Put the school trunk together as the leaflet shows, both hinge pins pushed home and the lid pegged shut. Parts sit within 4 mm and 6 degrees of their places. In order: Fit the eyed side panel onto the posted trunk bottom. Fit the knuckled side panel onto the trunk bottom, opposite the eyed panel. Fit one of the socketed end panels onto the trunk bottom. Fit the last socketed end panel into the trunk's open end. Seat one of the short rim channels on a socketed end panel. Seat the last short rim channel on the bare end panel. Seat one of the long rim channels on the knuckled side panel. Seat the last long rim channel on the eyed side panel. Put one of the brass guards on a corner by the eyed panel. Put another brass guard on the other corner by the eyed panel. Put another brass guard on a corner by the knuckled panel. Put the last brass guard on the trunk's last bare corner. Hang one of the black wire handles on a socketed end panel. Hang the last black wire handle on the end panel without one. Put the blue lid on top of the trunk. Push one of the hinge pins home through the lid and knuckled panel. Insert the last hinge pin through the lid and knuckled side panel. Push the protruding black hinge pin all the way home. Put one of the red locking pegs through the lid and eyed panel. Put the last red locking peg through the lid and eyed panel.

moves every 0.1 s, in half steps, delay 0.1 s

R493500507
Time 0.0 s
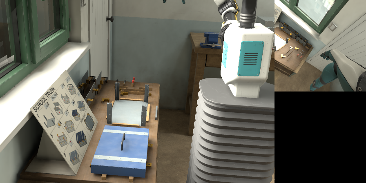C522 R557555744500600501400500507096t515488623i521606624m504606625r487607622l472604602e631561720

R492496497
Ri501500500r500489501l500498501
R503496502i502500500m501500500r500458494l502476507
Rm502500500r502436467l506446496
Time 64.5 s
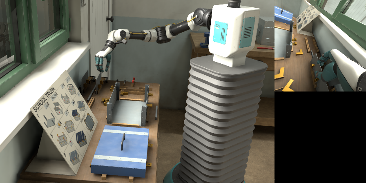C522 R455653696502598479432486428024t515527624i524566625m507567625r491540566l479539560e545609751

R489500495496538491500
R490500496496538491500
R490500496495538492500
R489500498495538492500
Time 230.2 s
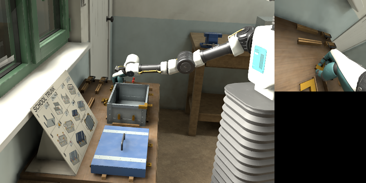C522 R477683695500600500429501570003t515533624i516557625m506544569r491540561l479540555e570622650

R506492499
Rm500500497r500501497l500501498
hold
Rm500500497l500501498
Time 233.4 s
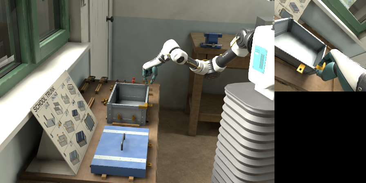C522 R521653653498600500401498510003t515533624i516557625m507546563r490543556l478542551e612641682

hold
R499498497
hold
hold
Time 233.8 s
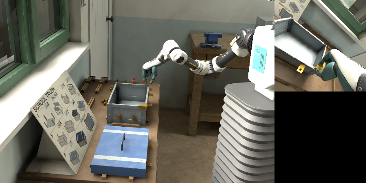C522 R521653653498600500401498510003t515533624i516557625m507546563r490543556l478542551e612641681

hold
R502500497501500498500
R500504496501502498500
R499506494499504497500t502515495i502487496
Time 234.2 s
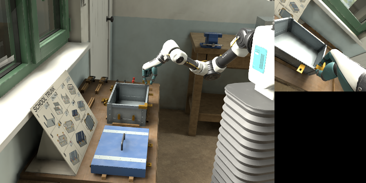C522 R521654653498600500401498510003t515533624i516557625m507546563r490543556l478542551e612642680

R499506494
R500506496501502498500
R502506497
R501508498
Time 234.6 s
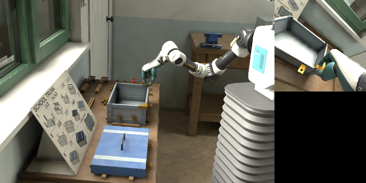C522 R521656652500600500401500512003t515534624i516558626m507545563r490543556l478542551e611644677

R501508498
R501508498
R501508498
R501510498
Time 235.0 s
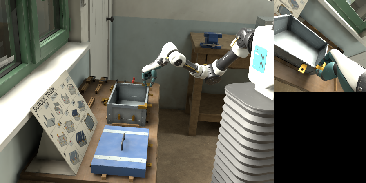C522 R521658652500600501401500512003t515534624i516558626m507545563r490543556l478542551e612646675

R501508498
R501506498
hold
hold
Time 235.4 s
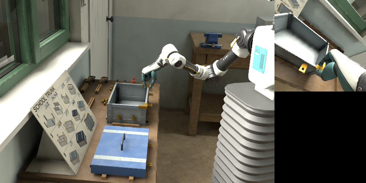C522 R521659652499600501401499512003t515534624i516558626m507545563r490543556l478542551e613646675

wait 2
R501498498t501507498i501493498
R501496498t500501500i500499500
R501494498t500498500i500502500
Rt500496500i500504500
Rt500492500i499509499m500500502r500499502l500499501
R502492497t500492500m500498506r500497503l501497503
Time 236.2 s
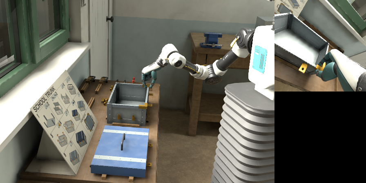C522 R521659652500600501401500512006t515531624i516560626m507545563r490543556l478542551e613646675

R502478497t500497500i499505499m500499504r500498506l500499504
R502466497t500501500i500501500m500499507r500499504l501498504
R501462498m500501504l500499506
R501468498m500501504r500500502
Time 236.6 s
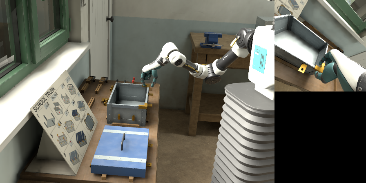C522 R521656652500600501401500512015t515526624i515567625m507544568r490541561l478540555e612645676

R501478498m500500502r500500502l500500503
R501488498m499500502r500500502
R501494498r500500502
Rm500500502r500500502
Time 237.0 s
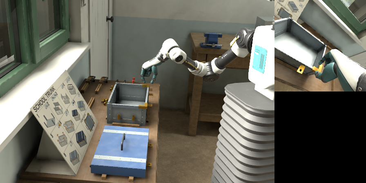C522 R521652652500600501401499512014t515527624i515567625m507544572r490541563l478539559e610643677

Rr500500502
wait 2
R496494488502490497500t500499500
R489492479503478495500
R486488470504468493500
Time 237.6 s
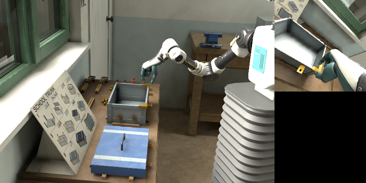C522 R521652652500600501401500511014t515527624i515567625m507544574r490540566l478539559e609643677

R483488466505464492500
R483488466505462492500
R481488467504460493500
R483490471503460492500
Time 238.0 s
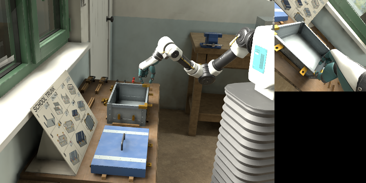C522 R517650646505600505401506488015t515526624i515567625m507544574r490540566l478539559e602645669

R482492472501458494500
R484494473499458494500
R484494476498460496500
R485496479498464496500
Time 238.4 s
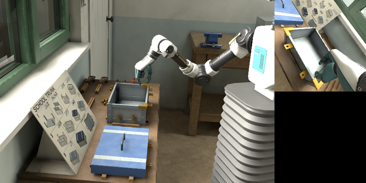C522 R514649641508599508408510461015t515526624i515567625m507544574r490540566l478539559e595643664

R487496483498468496500
R490498486499476497500
R494498491498482499500
hold
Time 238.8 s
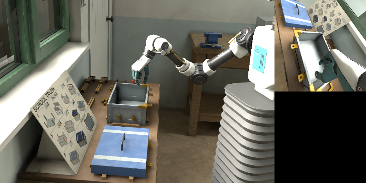C522 R511649638509599508419512442015t515526624i515567625m507544574r490540566l478539559e590641661

R501496498
hold
R502496497500500500500
hold
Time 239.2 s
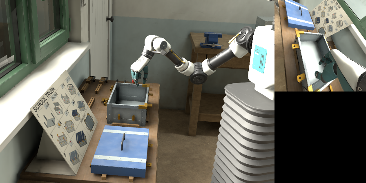C522 R510650638509599508422512439015t515526624i515567625m507544574r490540566l478539559e590641661

B502497500
B509489500
B518477501
B527466502
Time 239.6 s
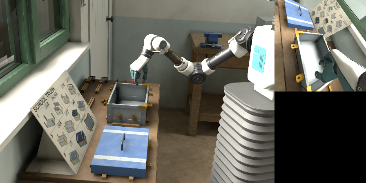C522 R508649639508599508422511439015t515526624i515567625m507544574r490540566l478539559e588641662

B533458502
B536453502
B537452502
B533455500
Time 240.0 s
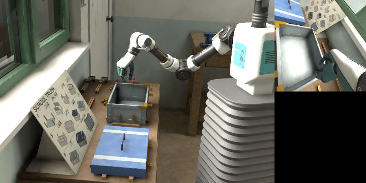C522 R489649651509599508422512438015t515526624i515567625m507544574r490540566l478539559e571640674

B527460498
B520471501
B513484502
hold
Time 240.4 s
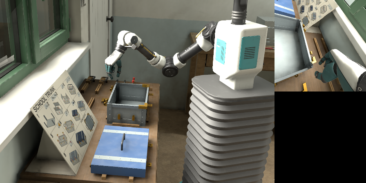C522 R473651665509599507422512438015t515526624i515567625m507544574r490540566l478539559e555640687

hold
hold
hold
hold
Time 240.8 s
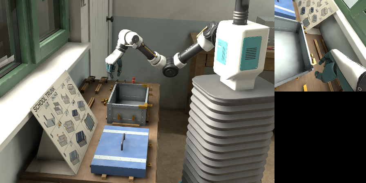C522 R475649661508599508422512438015t515526624i515567625m507544574r490540566l478539559e553641686

hold
hold
hold
hold
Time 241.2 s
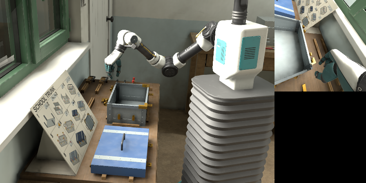C522 R473650662509599508422512438015t515526624i515567625m507544574r490540566l478539559e553641687

hold
hold
R498502496499490502500
R493508493497478501500
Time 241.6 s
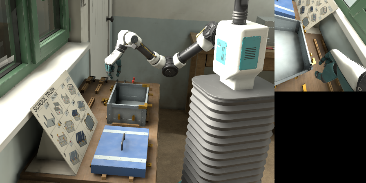C522 R474650662509599508422512438015t515526624i515567625m507544574r490540566l478539559e553641687

R486516492497468501500
R483520489494464501500
R484522488494460501500
R483522489493460503500
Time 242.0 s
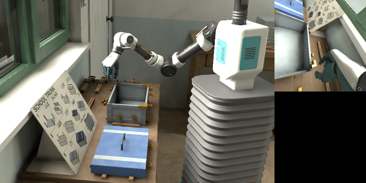C522 R470653661507600507437510423015t515526624i515567625m507544574r490540566l478539559e551639685

R485522490494458501500
R486522492493460503500
R489524491493460503500
R489528491495460504500
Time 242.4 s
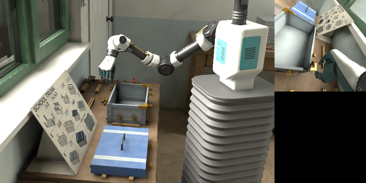C522 R467658659504600504460506408015t515526624i515567625m507544574r490540566l478539559e547637682

R491528492496460502500
R493526493496462502500
R495522492496466502500
R499520494496470502500
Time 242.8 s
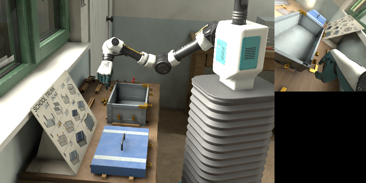C522 R465664657502600502485502401015t515526624i515567625m507544574r490540566l478539559e542634678

R500514496498478503500
R500510496498484503500
hold
R501500498500496500500
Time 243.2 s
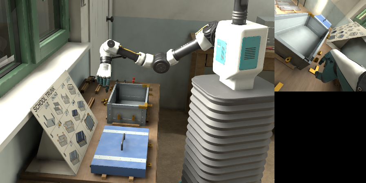C522 R464668657500600500500500400015t515526624i515567625m507544574r490540566l478539559e539631675

hold
hold
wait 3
R504496500
hold
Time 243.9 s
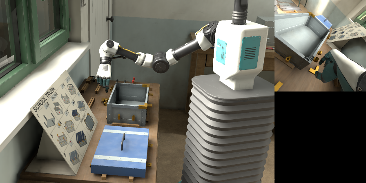C522 R464668657500600500500500400015t515526624i515567625m507544574r490540566l478539559e538631674

hold
hold
R503512499
R502530501500502500500
R502542501
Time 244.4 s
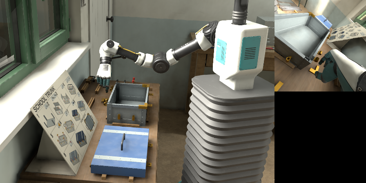C522 R464669657500600500500500400015t515526624i515567625m507544574r490540566l478539559e539631674

R502540501
R503532499
R503524499
hold
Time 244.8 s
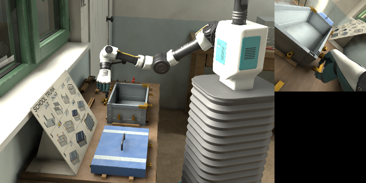C522 R464677657500600500499500400015t515526624i515567625m507544574r490540566l478539559e539632673

hold
hold
R501512498t500504500i500495500
R501526498
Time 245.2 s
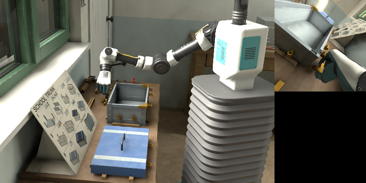C522 R464679657500600500499500400015t515526624i515567625m507544574r490540566l478539559e539632673

R502524497t500504500i500495500
Rt500504500i501494500
Ri501495500
R504496500t500503500i501494500
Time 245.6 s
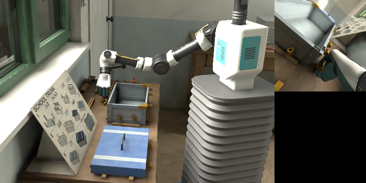C522 R464683657500600500499500400006t515531624i516560626m507544574r490540566l478539559e539632672

Ri500497500
Rt500505499i500494498
Rt501510497i502490496m500500497r500500497l501500498
Rt501514495i502486494
Rm500500497r500500497l501501497
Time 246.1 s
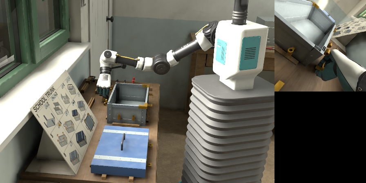C522 R464683657500600500499500400004t515532624i516557626m507544574r490541565l479539559e539632672

Rt501514496i502486495m500500497r500500497
Rm500500497l501500498
R503488499m500500497r500500497l500500498
R503472499
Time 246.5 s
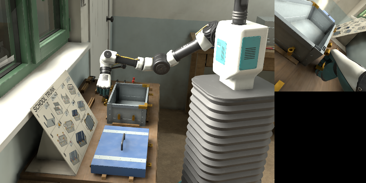C522 R464683657500600500499500400003t515533624i516557625m507544569r490541561l479540556e539632672

R501454503499502502500m500500497r500500497l500500498
R502438508499506502500
R505422515499508502500m500500497r500501498l500501498
R510404518499508502500
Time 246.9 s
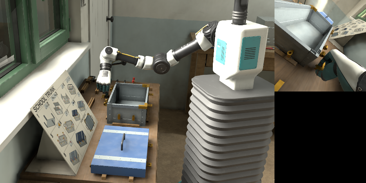C522 R464676658499600500498500400003t515533624i516557625m507544566r491540558l479540553e540632674

R524396515497508501500m500500497r499501499
R542398508497508501500
R560422502r499501499l500501499
R573454496498504499500
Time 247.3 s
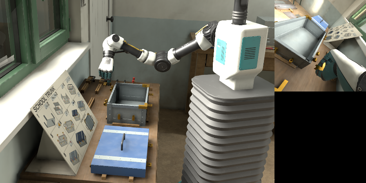C522 R468656661498600499492499400003t515533624i516557625m507545563r490541557l478541552e545632687

R570484494499502497500
R556500493
R536504494499500497500
R519502496
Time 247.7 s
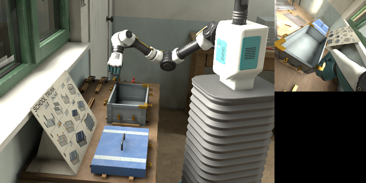C522 R479653661498600499491499400003t515533624i516557625m507545563r490542556l478542551e552634695

hold
R504498498
hold
hold
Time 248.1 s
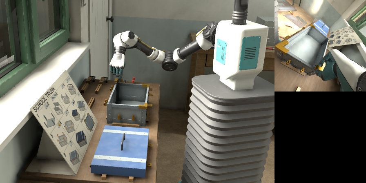C522 R482654660499600498491498400003t515533624i516557625m507545563r490542556l478542551e554635697

hold
hold
R503498499499502502500
R503500499499504502500
R503502499499504502500
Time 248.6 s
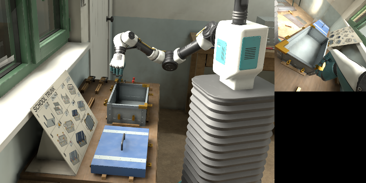C522 R482654660499600498490498401003t515533624i516557625m507545563r490542556l478542551e554635697

R503502499499504502500
R503502499
R503502499499502502500
R501504498499502502500
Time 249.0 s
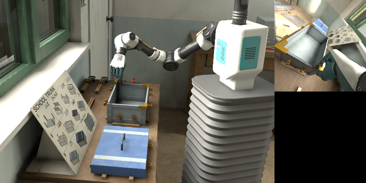C522 R482655660498600497488497401003t515533624i516557625m507545563r490542556l478542551e555635698

R501506498
R501508498
R504508498
R504508498
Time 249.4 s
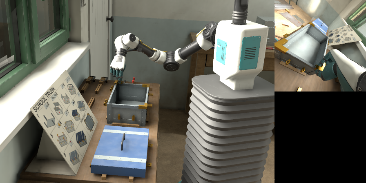C522 R482657660497600497487497401003t515533624i516557625m507545563r490542556l478542551e556636698

R503508499
R503508499
R503506499
hold
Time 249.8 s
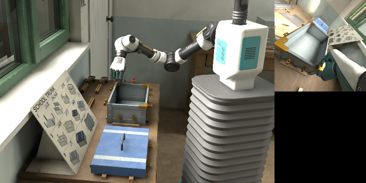C522 R482659660498600497487497401003t515533624i516557625m507545563r490542556l478542551e557636698

hold
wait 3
Rt501507498i501493498
R503494499t499500500i500499500
Rt500498500i500502500
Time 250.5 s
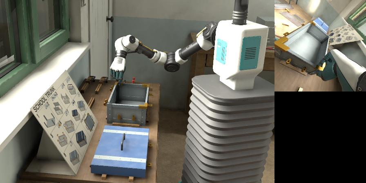C522 R482659660497600497487497401003t515533624i516557626m507545563r490542556l478542551e557637698

Rt500496500i500504500
R501494498t500493500i499509499m500500502r500500502l500499501
R502490497m500497504r500500504l500500503
R504478498t500498500i499505500m500499507r500499503l500499504
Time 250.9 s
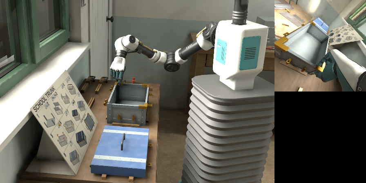C522 R482659660498600497487497401012t515527624i515564625m507544564r490542557l478541552e557636698

R504466498m500500504r500498506
R503462499m500500503r500499505l501497504
R501466498m499500502r500499505l501498503
R501478498r500500502l501499503
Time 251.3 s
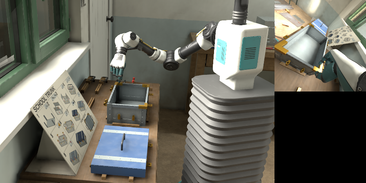C522 R482653660497600497487497401013t515527624i515567626m507543569r490540564l478539557e556635699

R501488498m500500502r500500502
R503494499m500500502l500500502
Rm500500502
Rm500500502
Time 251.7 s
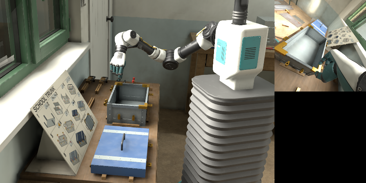C522 R482652660498600497487497401013t515527624i515567626m506542571r490540566l478539559e555634699

hold
Rm500501502
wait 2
R501496503500512500500t500496500i500503500
R499496509503524499500
R499496516504534498500i500503500
